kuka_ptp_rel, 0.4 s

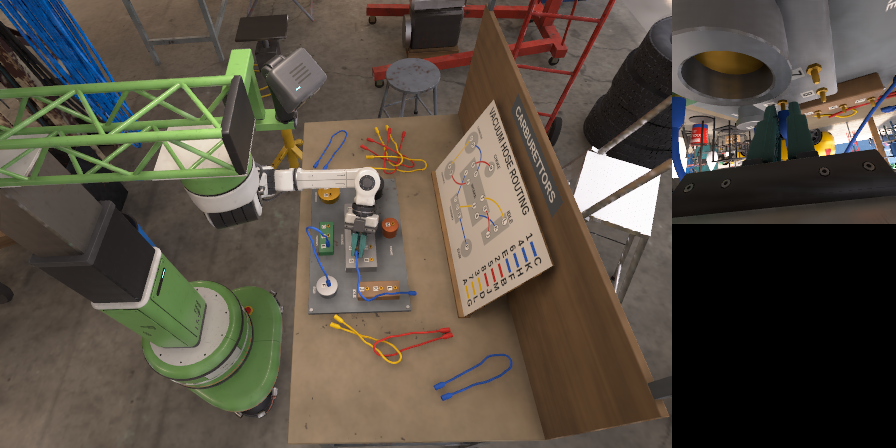R joints -104 46 101 102 -87 -98 100, 592 85 76, -16 -65 -74, 97 -25 1, 13. Torso joints 484. Base. Camera 592 -495 1125, -5 55 -84, 100 0 -7

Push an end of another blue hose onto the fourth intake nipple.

PTP_REL {A1 0.01, A2 0.56, A3 -0.84, A4 1.68, A5 -0.92, A6 -0.84, A7 -1.48}
GRIP(0.2)
